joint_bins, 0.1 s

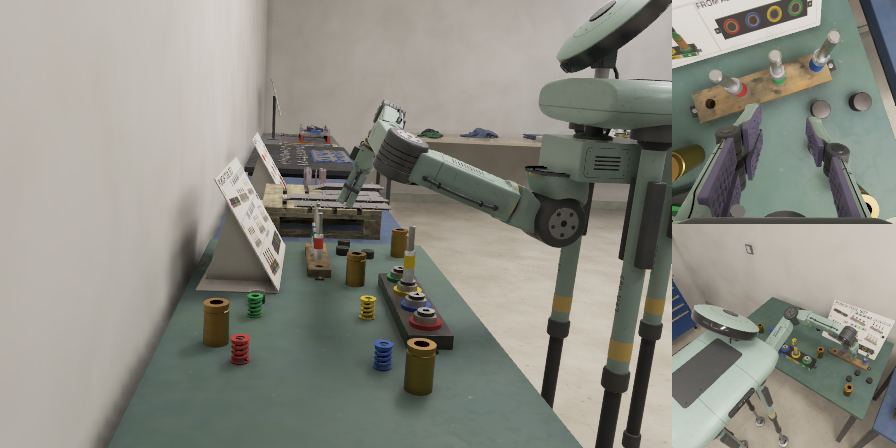R joints -6 109 77 102 -88 -94 -79, 628 -384 184, 37 -13 -92, -32 -95 0, 42. Torso joints 606. Base. Camera 806 1280 485, -9 -97 -22, -100 8 5

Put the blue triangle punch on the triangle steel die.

143 127 137 111 133 127 119 90 128 128 128 128
